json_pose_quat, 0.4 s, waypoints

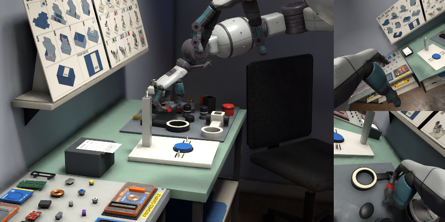R 863 -219 49, 4 2 -100, 77 64 4, 4, tips 24 39 133, 27 73 135, 8 54 80. L 567 444 426, 0 0 -100, -100 0 0, 119, tips 22 14 152, 30 -130 154, 6 -130 154. Base. Camera 435 1715 662, 21 -93 -30, -98 -22 1
{"right": {"position": [0.863, -0.219, 0.049], "rotation": [0.012, 0.427, 0.904, 0.019], "gripper": 0.004, "thumb": [0.024, 0.039, 0.133], "index": [0.027, 0.073, 0.135], "middle": [0.008, 0.054, 0.080]}, "left": {"position": [0.567, 0.444, 0.426], "rotation": [0.000, 0.707, -0.708, 0.001], "gripper": 0.119, "thumb": [0.022, 0.014, 0.152], "index": [0.030, -0.130, 0.154], "middle": [0.006, -0.130, 0.154]}, "base": [0.000, 0.000, 0.000]}

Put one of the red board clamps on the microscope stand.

{"right": {"position": [0.822, -0.126, 0.079], "rotation": [0.012, 0.552, 0.834, 0.017], "gripper": 0.000, "thumb": [0.024, 0.043, 0.131], "index": [0.028, 0.070, 0.134], "middle": [0.008, 0.056, 0.079]}, "left": {"position": [0.567, 0.444, 0.427], "rotation": [0.000, 0.707, -0.707, 0.000]}, "base": [0.001, 0.000, 0.000]}
